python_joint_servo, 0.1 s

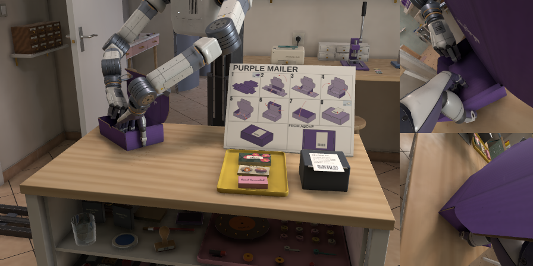R joints 41 18 -67 82 47 -53 -36, 532 20 25, 27 -14 -95, 11 99 -11, 9, tips 17 38 125, 23 62 124, 6 61 123, -11 43 54, -22 42 51. L joints 64 32 -95 53 123 -60 -90, 561 200 18, -7 4 -100, 8 100 4, 62, tips 14 -9 125, 20 -82 125, 2 -90 123, -12 -82 122, -28 -83 109. Torso joints 799. Base. Camera 1350 1331 541, -65 -68 -34, -72 70 -1
right.servo_j([0.719, 0.312, -1.164, 1.427, 0.828, -0.923, -0.627])
right.gripper.move(0.009)
right.move_thumb(0.017, 0.038, 0.125)
right.move_index(0.023, 0.062, 0.124)
right.move_middle(0.006, 0.061, 0.123)
right.move_ring(-0.011, 0.043, 0.054)
right.move_little(-0.022, 0.042, 0.051)
left.servo_j([1.111, 0.563, -1.650, 0.930, 2.140, -1.047, -1.563])
left.gripper.move(0.062)
left.move_thumb(0.014, -0.009, 0.125)
left.move_index(0.020, -0.082, 0.125)
left.move_middle(0.002, -0.090, 0.123)
left.move_ring(-0.012, -0.082, 0.122)
left.move_little(-0.028, -0.083, 0.109)
torso.move(0.799)
base.move(0.000, 0.000, 0.000)

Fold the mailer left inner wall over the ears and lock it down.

right.servo_j([0.695, 0.306, -1.175, 1.369, 0.855, -0.891, -0.662])
right.gripper.move(0.000)
right.move_thumb(0.018, 0.054, 0.119)
right.move_index(0.022, 0.062, 0.124)
right.move_ring(-0.010, 0.043, 0.056)
right.move_little(-0.021, 0.041, 0.052)
left.servo_j([1.091, 0.528, -1.674, 0.878, 2.115, -1.059, -1.568])
left.gripper.move(0.047)
left.move_thumb(0.015, -0.013, 0.125)
left.move_index(0.021, -0.082, 0.126)
left.move_middle(0.004, -0.089, 0.125)
left.move_ring(-0.012, -0.081, 0.122)
torso.move(0.796)
